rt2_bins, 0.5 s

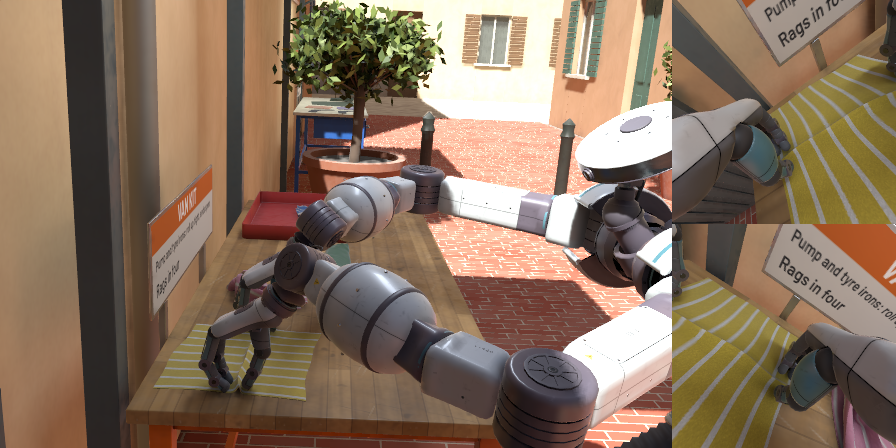R 889 -70 871, 1 0 -100, 100 -6 1, 21, tips 21 38 152, 30 79 154, 6 79 154. L 908 183 870, 2 1 -100, -100 8 -2, 17, tips 22 -40 152, 30 -77 154, 6 -78 154. Base. Camera 758 1289 1459, -1 -97 -26, -100 0 4

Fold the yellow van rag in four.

0 124 129 127 128 128 128 171 129 120 128 128 132 128 128 132 128 123 128 128 128 128 128 178 128 137 129 128 123 129 128 123 129 128 128 128
